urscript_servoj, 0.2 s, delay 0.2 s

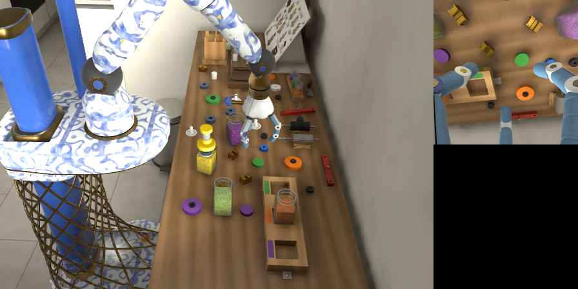R joints -3 31 -1 109 1 40 -51, 500 13 155, 0 0 -100, 61 79 0, 84, tips 0 -50 147, 43 25 147, -43 25 147. Torso joints 579. Base. Camera 415 -1000 943, -3 77 -63, 100 4 1
servoj([-0.0462, 0.5376, -0.0186, 1.9044, 0.0114, 0.6968, -0.8872])
rq_move(104)
set_thumb([0.000, -0.050, 0.147])
set_index([0.043, 0.025, 0.147])
set_middle([-0.043, 0.025, 0.147])
set_torso([0.579])
set_base([0.000, 0.000, 0.0000])

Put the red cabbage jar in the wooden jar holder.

servoj([-0.2476, 0.4855, 0.0226, 1.9869, -0.0166, 0.6709, -0.7092])
set_index([0.044, 0.025, 0.147])
